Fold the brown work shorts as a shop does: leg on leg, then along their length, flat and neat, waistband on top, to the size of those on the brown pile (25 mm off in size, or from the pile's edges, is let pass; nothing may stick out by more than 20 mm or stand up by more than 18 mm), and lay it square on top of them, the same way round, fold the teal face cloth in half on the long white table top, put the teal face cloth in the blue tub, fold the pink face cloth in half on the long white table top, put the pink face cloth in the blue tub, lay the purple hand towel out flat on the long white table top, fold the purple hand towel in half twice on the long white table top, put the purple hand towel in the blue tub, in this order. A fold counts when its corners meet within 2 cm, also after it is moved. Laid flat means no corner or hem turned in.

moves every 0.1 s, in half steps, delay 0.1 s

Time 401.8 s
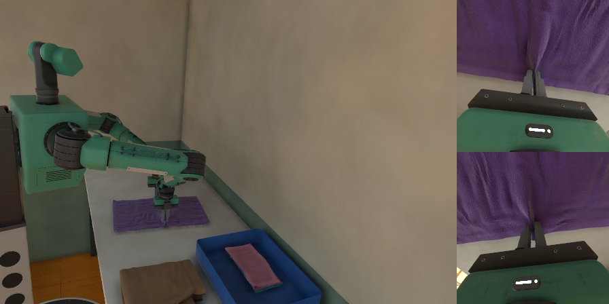C519 R443712598500600500593501536010e476608526 L422712655500600500407500464004e341621683

R496436497 L497436499
R499436498 L499434498e500466509
R499436498 L500436500e502462508
R500436500 L498436501499498503500e501468506
R500438500 L497438499
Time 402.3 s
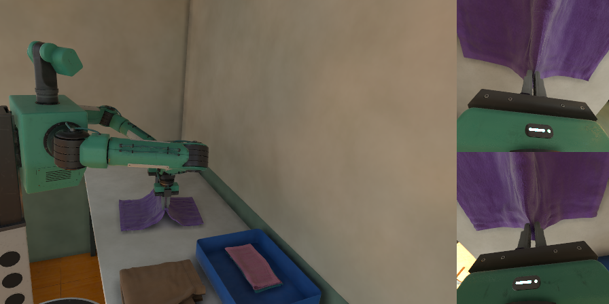C519 R443695598500600500593500536010e478598522 L422695655500600500407500464004e340612686

R499436498499496498500 L499436498500498500500
R502434499501494497500e500458496 L500434500502496499500
R504432505501494497500 L499430503501494497500
R508430507499494498500 L497430504499492498500
R512432512501492497500 L496432506502492499500
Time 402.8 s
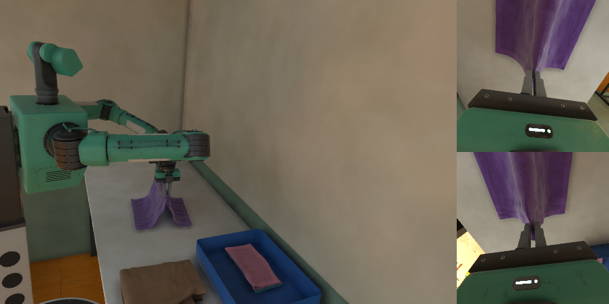C519 R444677599502600501592498540010e478587520 L422677655501600500409501460004e337604689

R515436513501492497500 L496436506502492499500e497464504
R516444515501492497500 L496444506501492497500
R517450518501492497500 L496450506501492497500
R521460521503488496500 L497460508501486497500
R524468526503482496500 L499466512503482496500
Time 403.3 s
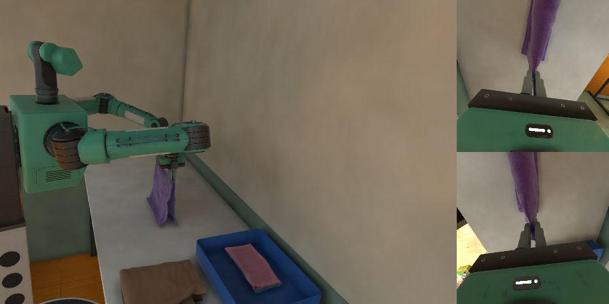C519 R449662604504600502588496548010e477580519 L421662658503600502413504452004e334597690

R529472533503478496500 L500472513504478498500
R534474539505478496500 L501474515505478497500
R539474546505478496500 L504476518505478496500
R543476548505478496500e491496528 L504476518505478496500
R544480550505480496500 L505478520505478496500
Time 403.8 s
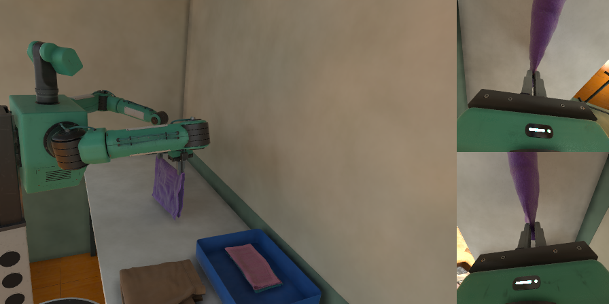C519 R459655616506600506576491565010e476578524 L422656662506600506424508435004e332594691

R543482553504480494500 L505482520505478496500
R543484553504478494500 L506484517503478496500
R541486554505478496500 L506488517503478496500
R538490553505478496500 L508490516505478496500
R536494549505480496500 L509492514505478496500
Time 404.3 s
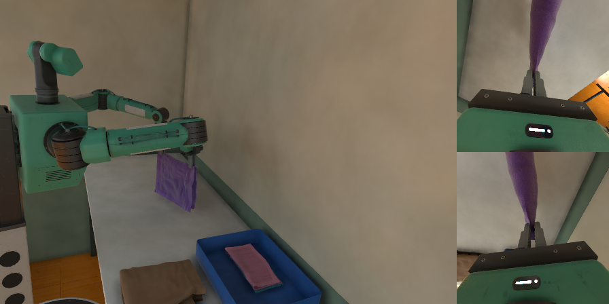C519 R471652631508599511560486579009e473580533 L424652668507599511440513421004e332592691

R535494550505480497500 L508494512504478498500e515492495
R533494551505478497500 L508496512504478498500
R533494551505478497500 L510494513504478498500
R531496552504480498500 L510496513504480498500
R529496553504480498500 L512496512505480497500
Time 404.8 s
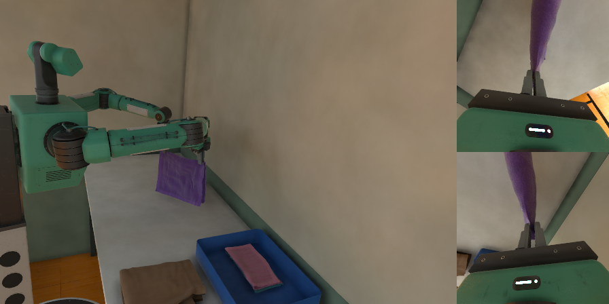C519 R481651645507599516543483588009e468585544 L427651672507599515457517411004e334591690

R529494553505478496500 L512496512505478497500
R528496551505480496500 L514496511504480498500
R526496545504482498500 L513496509504482498500
R519496535504486498500 L510498506502486499500
R513498523504490498500 L506498504502490499500
